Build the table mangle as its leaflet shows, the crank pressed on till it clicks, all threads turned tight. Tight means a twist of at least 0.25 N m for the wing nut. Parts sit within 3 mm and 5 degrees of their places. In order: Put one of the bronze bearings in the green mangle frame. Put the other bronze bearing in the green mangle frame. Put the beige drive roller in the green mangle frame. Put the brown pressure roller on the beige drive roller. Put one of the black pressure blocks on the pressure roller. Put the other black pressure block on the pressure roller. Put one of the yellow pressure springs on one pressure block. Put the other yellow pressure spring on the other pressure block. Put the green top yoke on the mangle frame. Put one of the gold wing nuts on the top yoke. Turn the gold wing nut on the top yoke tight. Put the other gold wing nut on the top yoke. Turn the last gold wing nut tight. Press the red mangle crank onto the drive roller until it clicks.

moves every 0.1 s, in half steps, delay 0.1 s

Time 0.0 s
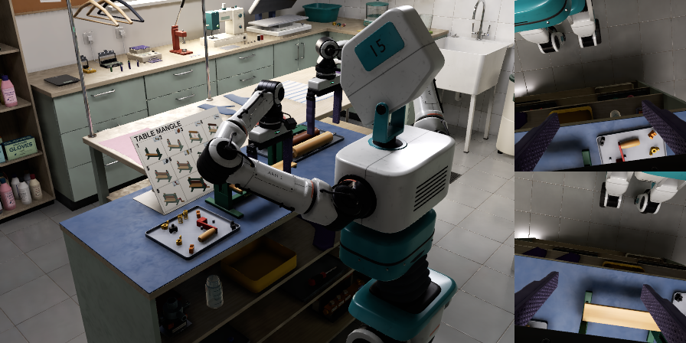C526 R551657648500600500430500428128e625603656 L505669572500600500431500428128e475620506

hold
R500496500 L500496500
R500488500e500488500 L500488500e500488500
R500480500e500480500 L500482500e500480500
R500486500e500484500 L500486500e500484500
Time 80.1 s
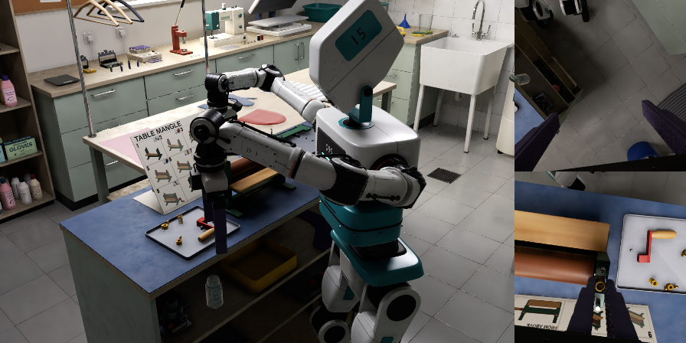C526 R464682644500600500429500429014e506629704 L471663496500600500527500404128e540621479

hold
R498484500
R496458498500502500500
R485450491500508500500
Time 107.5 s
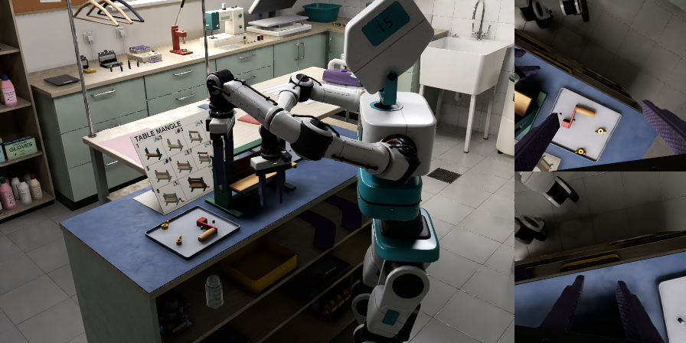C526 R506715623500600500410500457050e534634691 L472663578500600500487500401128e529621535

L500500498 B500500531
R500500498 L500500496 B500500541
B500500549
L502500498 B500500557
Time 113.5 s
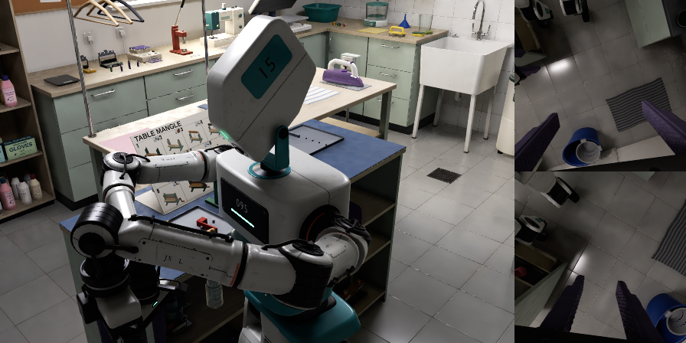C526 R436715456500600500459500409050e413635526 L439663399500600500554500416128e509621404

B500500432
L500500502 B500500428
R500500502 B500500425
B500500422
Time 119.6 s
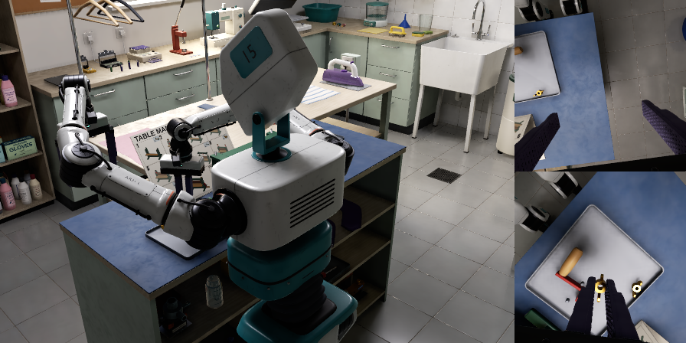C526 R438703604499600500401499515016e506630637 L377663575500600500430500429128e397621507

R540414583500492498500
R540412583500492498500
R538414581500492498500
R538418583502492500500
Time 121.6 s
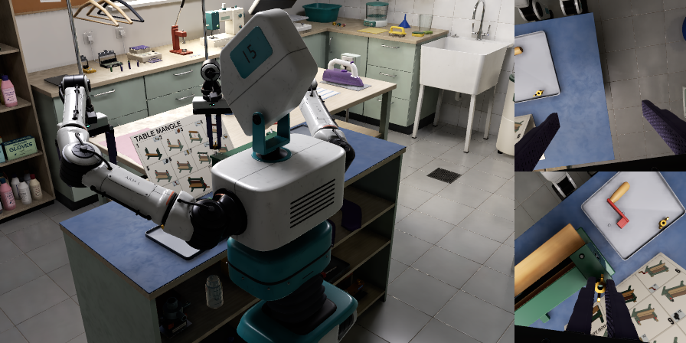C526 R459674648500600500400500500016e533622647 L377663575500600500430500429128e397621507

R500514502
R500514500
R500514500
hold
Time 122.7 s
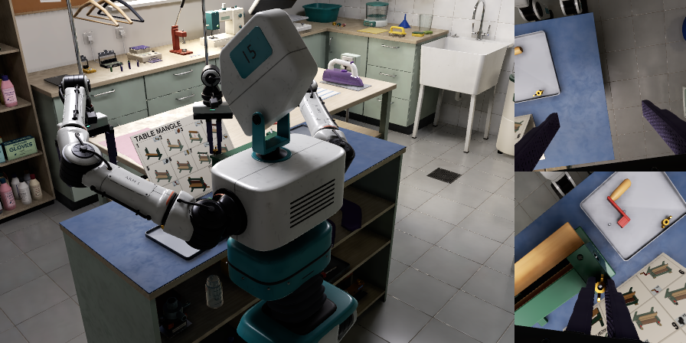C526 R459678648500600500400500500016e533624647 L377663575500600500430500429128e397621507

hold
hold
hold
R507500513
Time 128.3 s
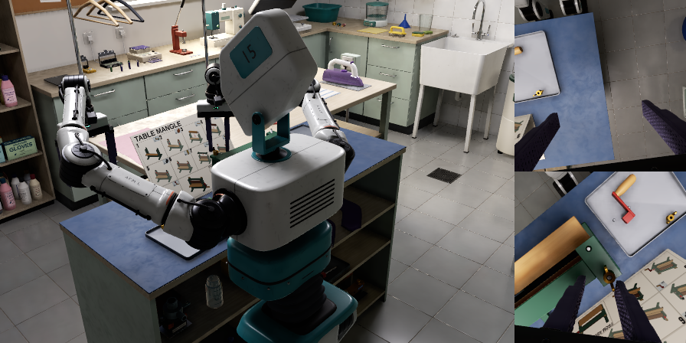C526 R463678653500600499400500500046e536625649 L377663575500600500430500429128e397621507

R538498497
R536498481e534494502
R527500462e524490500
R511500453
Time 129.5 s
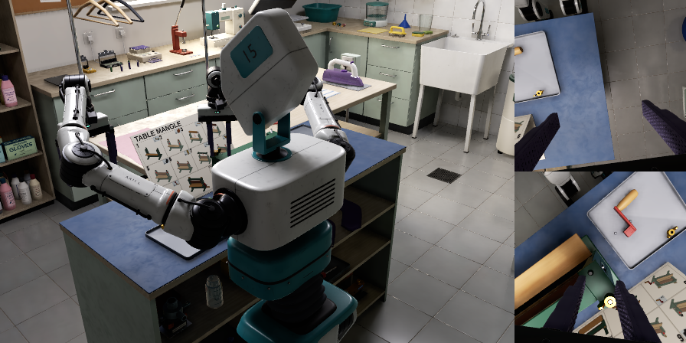C526 R463678643501600500400501493046e536624648 L377663575500600500430500429128e397621507

R486504525500396500500e486510499
R489502519500418500500
R495502510500460500500
hold
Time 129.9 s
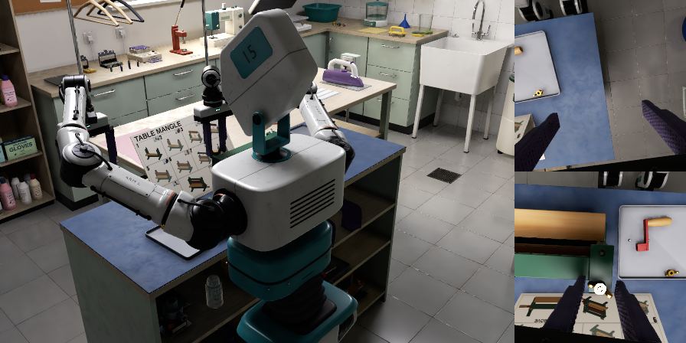C526 R459678648501600499427500432046e533626648 L377663575500600500430500429128e397621507

R500500500
hold
R500500500502502500460
R500500500502500500460
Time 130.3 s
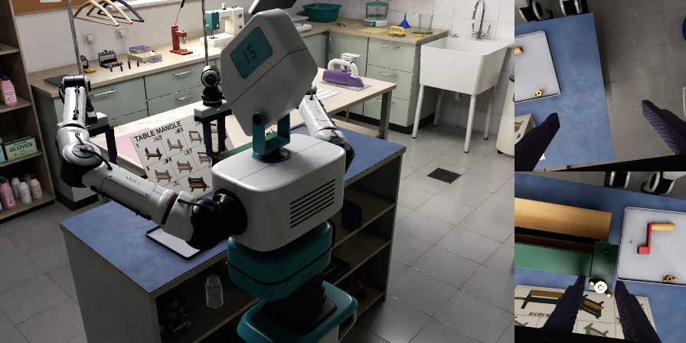C526 R459678648500600500430500429046e533627648 L377663575500600500430500429128e397621507

R500500500500500500460
hold
R500500500500500500462
hold
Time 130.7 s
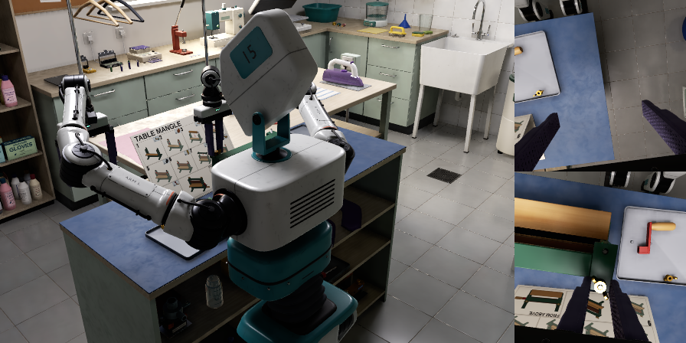C526 R459678648501600500430501429017e532627648 L377663575500600500430500429128e397621507

hold
hold
R500500500500522500500
R500500500500558500500
R500500500500584500500
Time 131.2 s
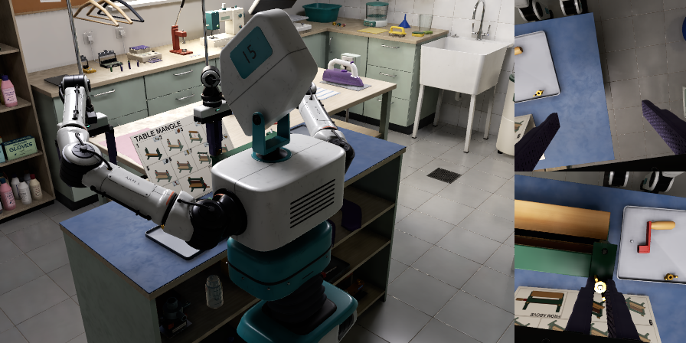C526 R459678648500600500425501434017e532626648 L377663575500600500430500429128e397621507

R500500500500592500500
R500500500500592500500e504486496
R500500500500592500500
R500500500500592500500
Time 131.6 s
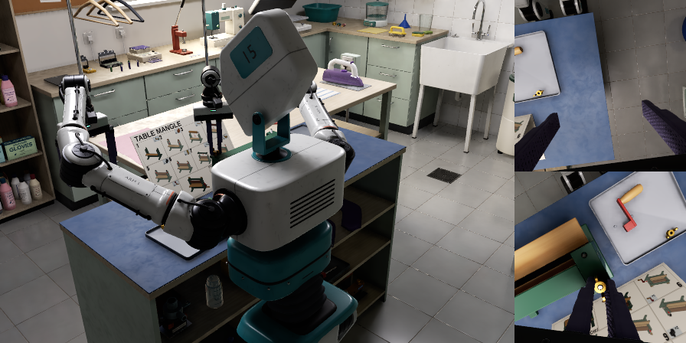C526 R459678648500600500400500493017e533625648 L377663575500600500430500429128e397621507

R500500500500592500500
R500500500500588500500
R500500500500582500500e504486494
R500500500500576500500
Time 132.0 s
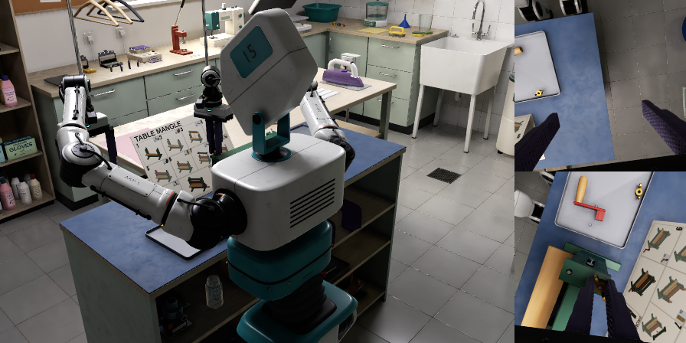C526 R459678648500600500418500557017e533623647 L377663575500600500430500429128e397621507

R500500500500570500500
R500500500500556500500
R500500500500498500500
hold
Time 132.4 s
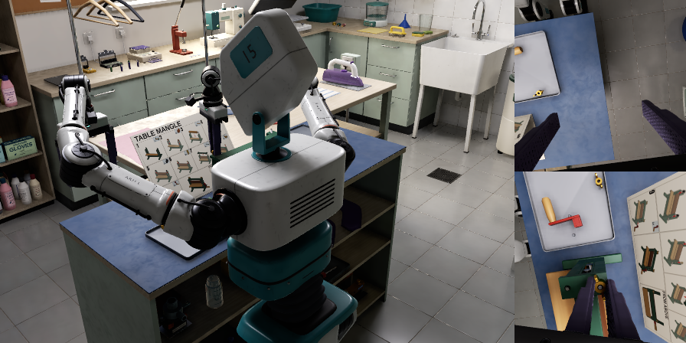C526 R459678648500600500454500589017e534621646 L377663575500600500430500429128e397621507

hold
hold
hold
R500500500500498500513
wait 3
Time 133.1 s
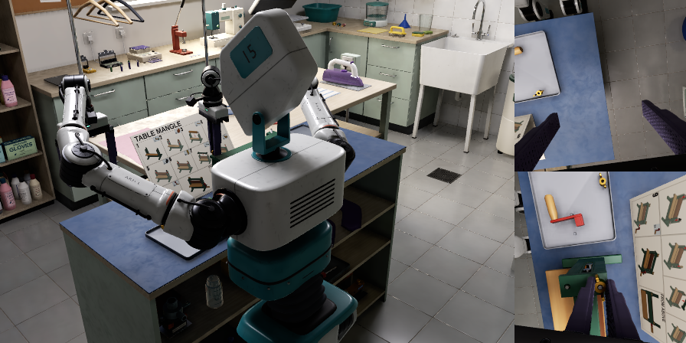C526 R459678648500600500447500585017e534621646 L377663575500600500430500429128e397621507

hold
hold
hold
R496480498500498500500
R491454491500496500500
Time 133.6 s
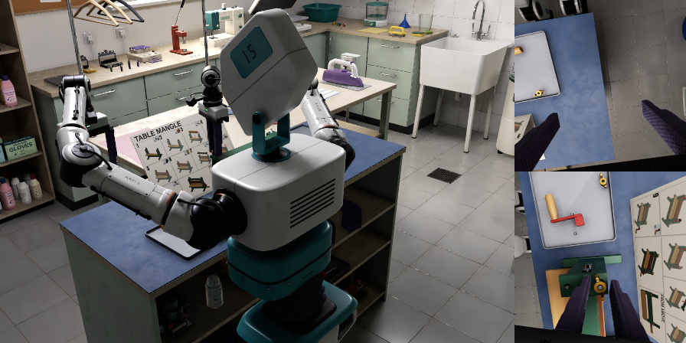C526 R459678648500600500446500584030e534621646 L377663575500600500430500429128e397621507

R472458474500488500500
R447488456500480500500
R432530445500476500500
R426564440500474500500e433518479
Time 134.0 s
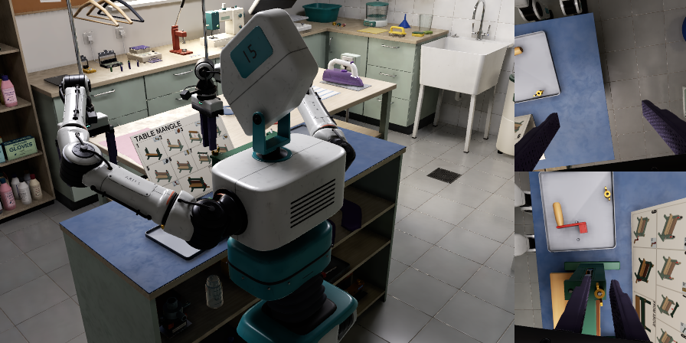C526 R453672643500600500439500579030e527618643 L377663575500600500430500429128e397621507

R428584441500472500500
R430588441500472500500
R428590441500474502500
R428588441500474502500
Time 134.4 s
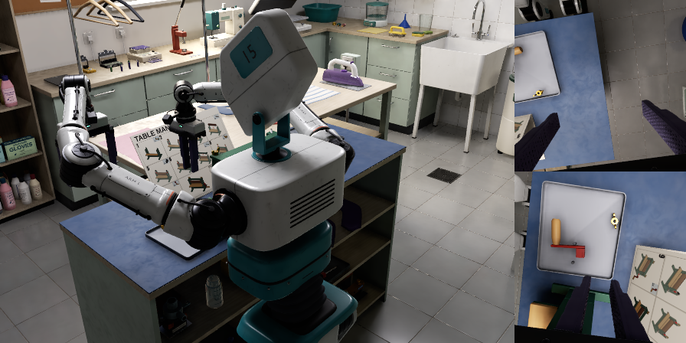C526 R437688630501600499424501565030e511625638 L377663575500600500430500429128e397621507

R428588441500474502500
R430586443502474502500
R441572452502478502500
R458552465500484502500
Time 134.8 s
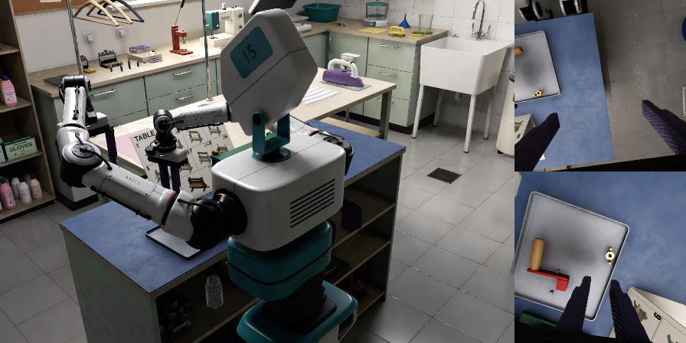C526 R422707617501600500413501549030e495636629 L377663575500600500430500429128e397621507

R477528482500492502500
R490510495
hold
hold
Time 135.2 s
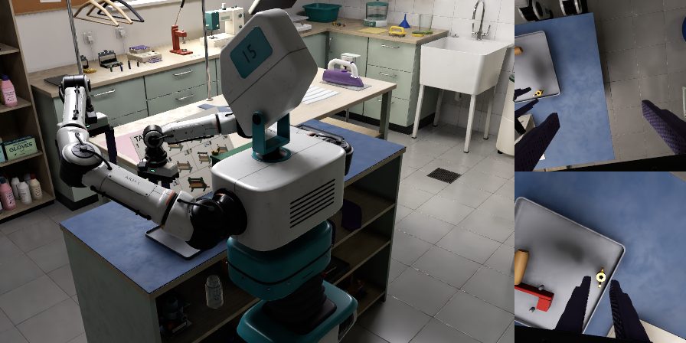C526 R416714612501600500409501542030e490641623 L377663575500600500430500429128e397621507

R507516515500502502484
R512532529
R512540529
R508538523500502500500
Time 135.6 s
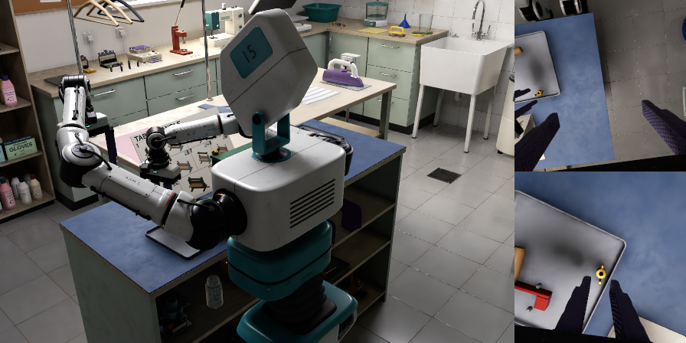C526 R417718615500600500410500543030e491642626 L377663575500600500430500429128e397621507

R505536512
R504532506
R502524502
R500518500
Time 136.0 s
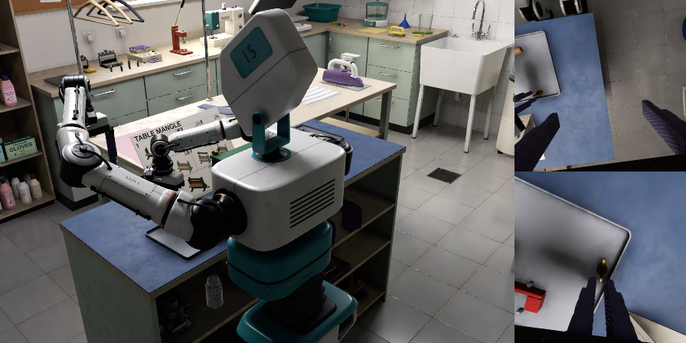C526 R419726618500600500410500544014e492646628 L377663575500600500430500429128e397621507

R498510500
hold
hold
hold
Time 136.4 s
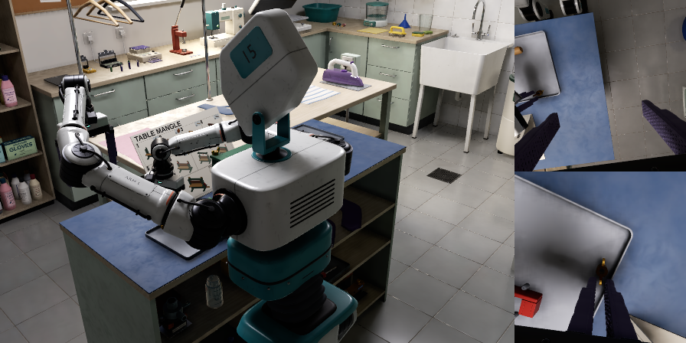C526 R418728618500600500410500544014e492648628 L377663575500600500430500429128e397621507

R500500500500500500486
hold
hold
hold
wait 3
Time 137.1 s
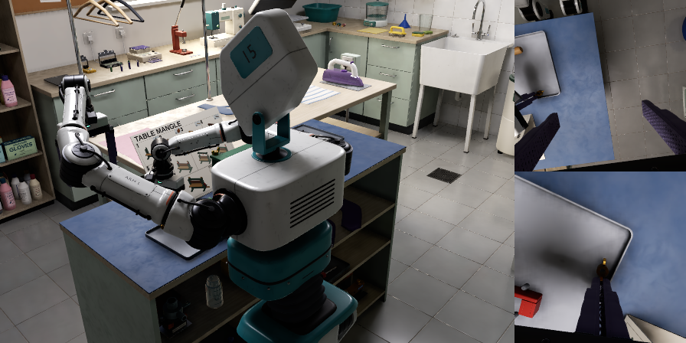C526 R418728618500600500410500544003e492648628 L377663575500600500430500429128e397621507

hold
R502464500
R506430502500502500500
R521408518500510500500
R540404531500522500500e542438529
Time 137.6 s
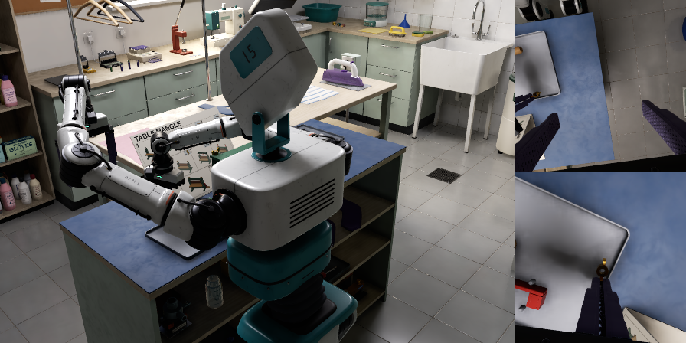C526 R419721619499600500410499545003e493644628 L377663575500600500430500429128e397621507

R553402542498530500500e552434534
R559406546498534498500e560444532
R563408549498536498500
R562410551500536498500
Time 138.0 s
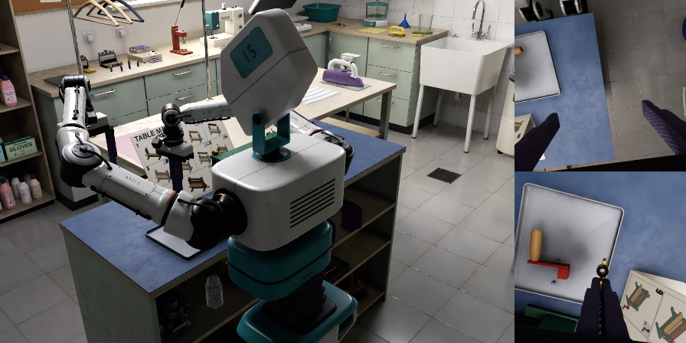C526 R429700627499600500421499562003e505630636 L377663575500600500430500429128e397621507

R562408551500536498500
R562408551500536498500
R562410551500536498500
R564418553500538498500
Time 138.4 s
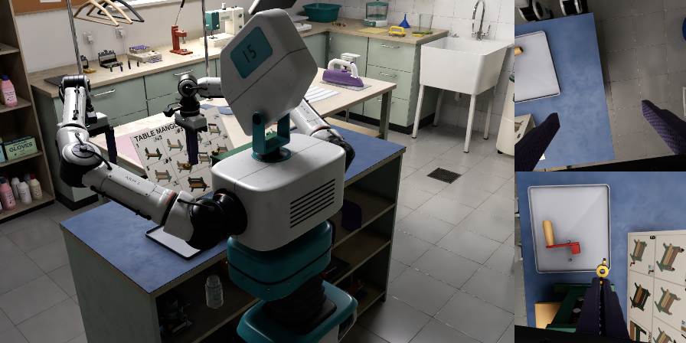C526 R443680638499600500441499581003e518621640 L377663575500600500430500429128e397621507

R572442559500542500500
R581472566500546500500
R591492573498552498500e579496520
R593498577498554498500
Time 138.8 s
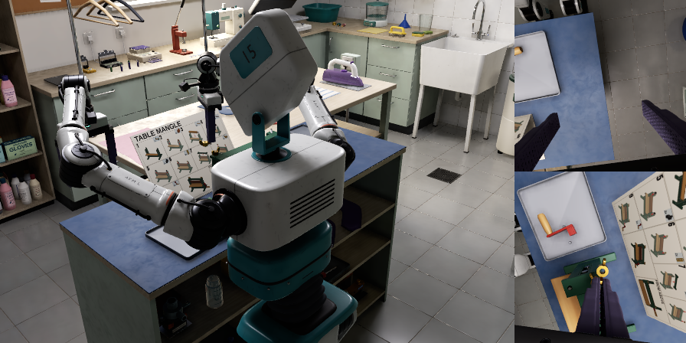C526 R459667651499600500469499595003e532617644 L377663575500600500430500429128e397621507

R593500577500554498500
R595500577500554498500
R595500577500556500500
R593500579500556500500
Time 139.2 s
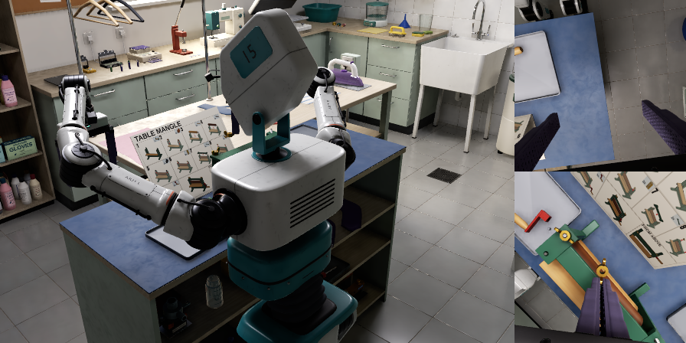C526 R479667667500600500510501599003e549618647 L377663575500600500430500429128e397621507

R595500577500554498500e554508500
R593500575500552498500
R587502573502550498500
R579508566502546498500
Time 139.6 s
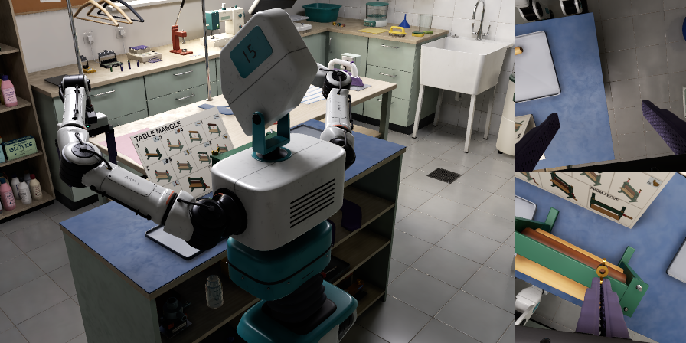C526 R500667684499600499550501587003e562621648 L377663575500600500430500429128e397621507

R555520544502532498500
R528530522500516500500
R509522509500506500500
hold
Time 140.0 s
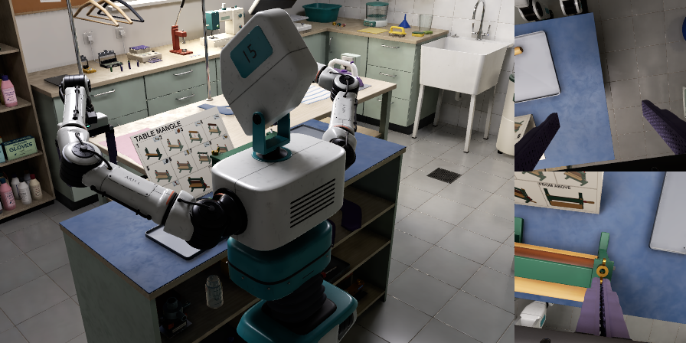C526 R512671694500600500570501572003e568625648 L377663575500600500430500429128e397621507

hold
hold
hold
R500500498500500498500
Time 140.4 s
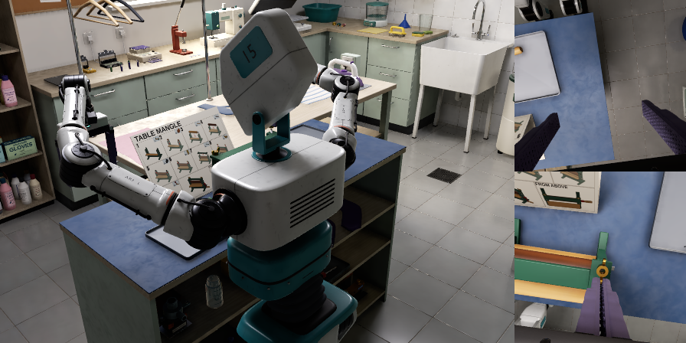C526 R513672695500600500570501571003e568625648 L377663575500600500430500429128e397621507

R500500496502502498500
R500502496
R502504498
R502508498
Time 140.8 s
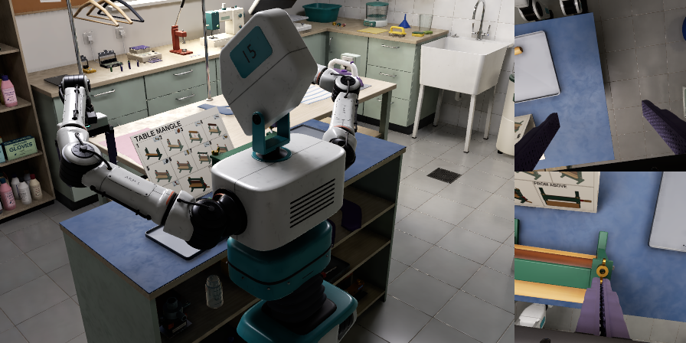C526 R513672694500600501571499571003e569625648 L377663575500600500430500429128e397621507

R500512500
R500514500
R500514500
hold
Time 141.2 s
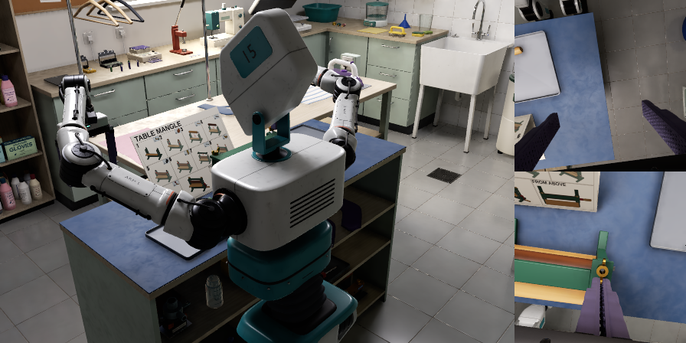C526 R513675694500600501571499571003e569626648 L377663575500600500430500429128e397621507

R500504500
hold
hold
R500500500
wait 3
R500500500500500500540
R500500500500500500540
R500500500500500500540
R500500500500500500540
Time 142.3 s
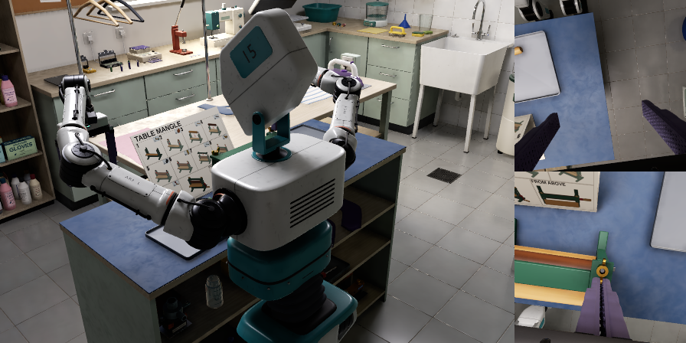C526 R513675694500600501571499571003e569627648 L377663575500600500430500429128e397621507

R500500500500500500537
hold
hold
hold
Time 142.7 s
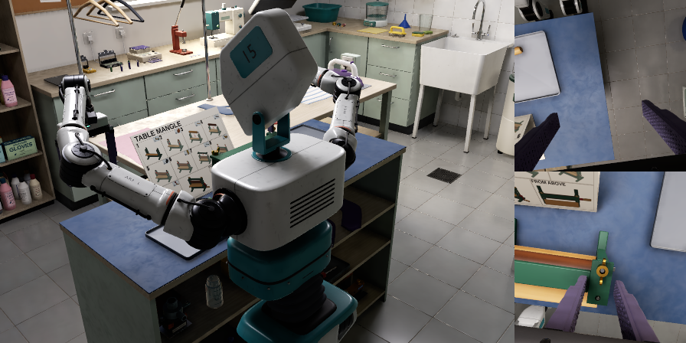C526 R513675694500600501571499571043e570627648 L377663575500600500430500429128e397621507

R496504498
R487512489498500500500
R482516479
R482510469
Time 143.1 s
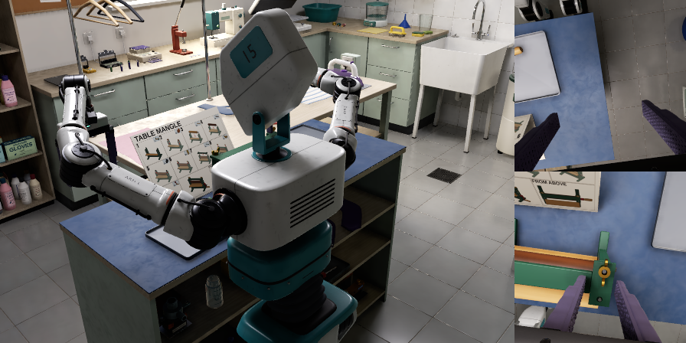C526 R511677693500600500571500571046e569627648 L377663575500600500430500429128e397621507

R482502467
R474498476
R463498487
R456500503
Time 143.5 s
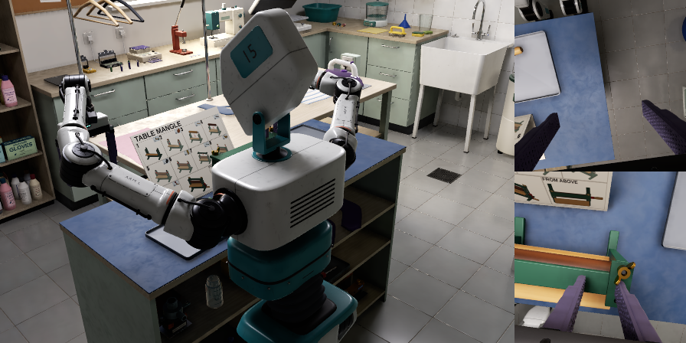C526 R507678687500600500571500570046e569627649 L377663576500600500430500429128e397621507

R458500521
R467500536
R477500542
R495500542
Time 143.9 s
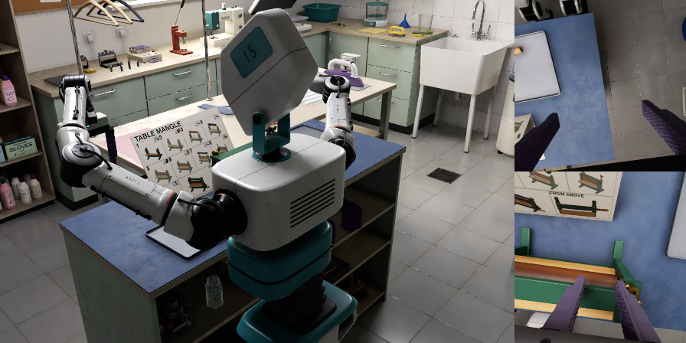C526 R499678691501600499571500570046e559625650 L377663575500600500430500429128e397621507

R511500537
R528500526
R539502513
R546502497
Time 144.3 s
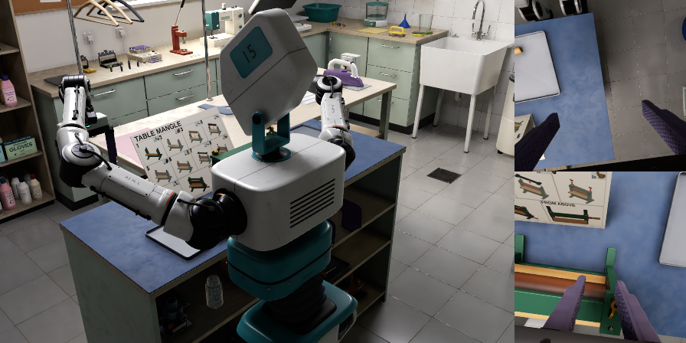C526 R500678698500600499571501571045e556626650 L377663575500600500430500429128e397621507

R545502481
R539500465
R525500458e547500489
R507498458
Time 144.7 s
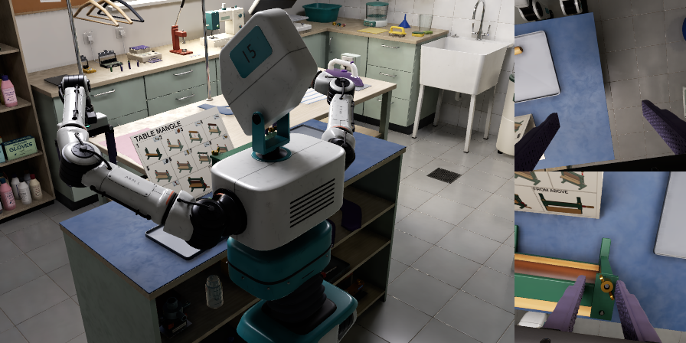C526 R508678694500600500571500571046e566628649 L377663576500600500430500429128e397621507

R489500463
R472500474
R463500485
R456498503
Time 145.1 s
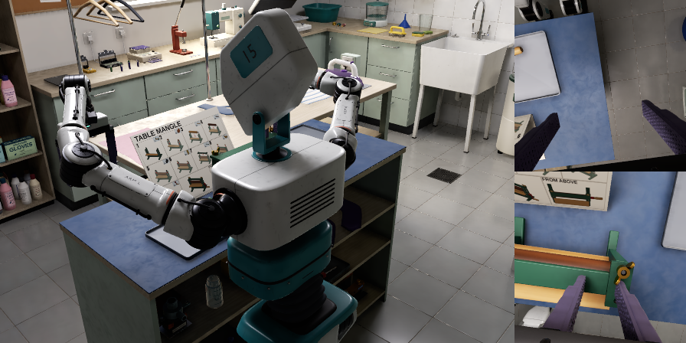C526 R507678687500600500571500570046e569627648 L377663576500600500430500429128e397621507

R456500521
R465500536
R477500542
R495500542
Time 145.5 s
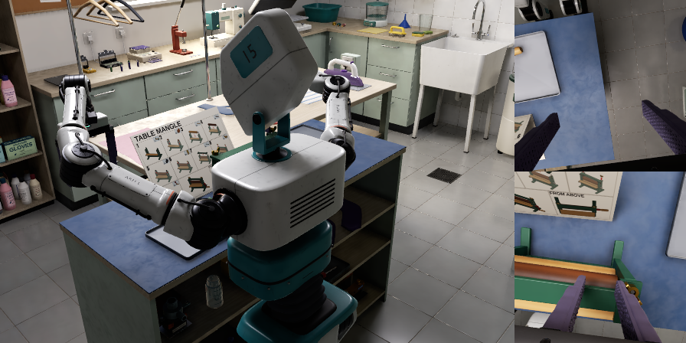C526 R499678691501600499571500570046e559625650 L377663575500600500430500429128e397621507

R513500537
R528500528
R537500515
R544502497
